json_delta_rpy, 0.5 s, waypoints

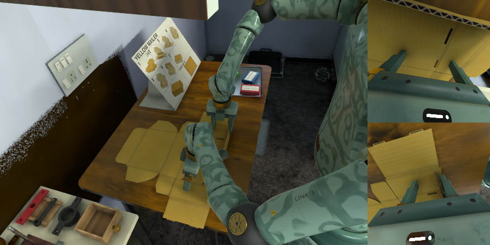R 460 -135 23, 0 0 -100, -100 -2 0, 56. L 514 100 16, 22 0 -98, -1 100 0, 110. Base. Camera 295 527 730, 32 -64 -70, -93 -33 -13

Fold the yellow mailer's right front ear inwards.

{"right": {"position": {"x": 43.0, "y": 47.8, "z": -1.4}, "rotation": {"roll": 3.7, "pitch": -0.2, "yaw": 0.0}}, "left": {"position": {"x": -0.4, "y": 0.5, "z": -13.1}, "rotation": {"roll": 0.5, "pitch": 0.2, "yaw": 0.0}}}
